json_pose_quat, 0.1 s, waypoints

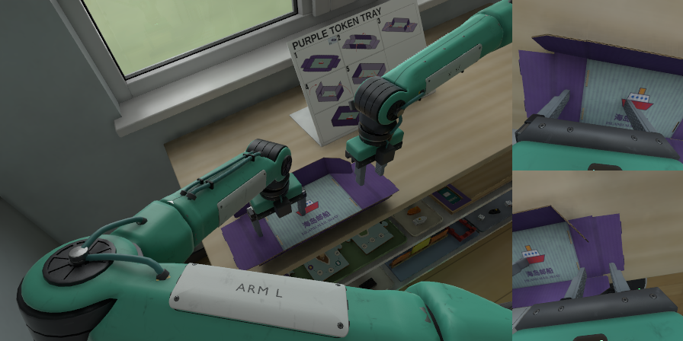R 479 81 60, 0 0 -100, -1 -100 0, 44. L 510 310 14, 1 0 -100, -2 -100 0, 104. Base. Camera 110 440 633, 67 -17 -72, -42 -89 -18
{"right": {"position": [0.479, 0.081, 0.060], "rotation": [0.002, -1.000, 0.007, -0.002], "gripper": 0.044}, "left": {"position": [0.510, 0.310, 0.014], "rotation": [0.001, -1.000, 0.012, -0.005], "gripper": 0.104}, "base": [0.000, 0.000, 0.000]}

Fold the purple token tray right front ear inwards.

{"right": {"position": [0.427, 0.069, 0.070], "rotation": [0.003, -0.999, 0.033, -0.001]}, "left": {"position": [0.508, 0.311, 0.006], "rotation": [0.007, -1.000, 0.013, -0.001], "gripper": 0.105}}
